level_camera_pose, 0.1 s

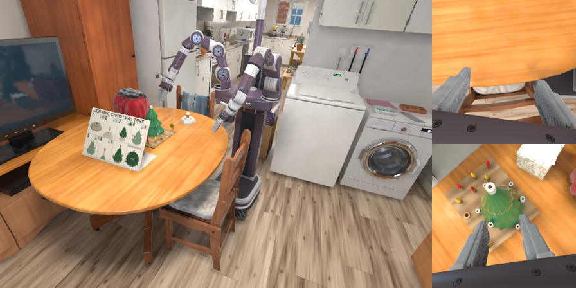R -372 569 1604, -41 85 -31, -61 0 80, 46. L 59 584 1210, -40 90 20, 60 9 79, 94. Base. Camera 822, 3 50 87, 100 -6 0
R407642651459585469439500580046 L515646553460590520560509579094 B500500500

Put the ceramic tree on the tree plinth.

R401640642458583463434500575046
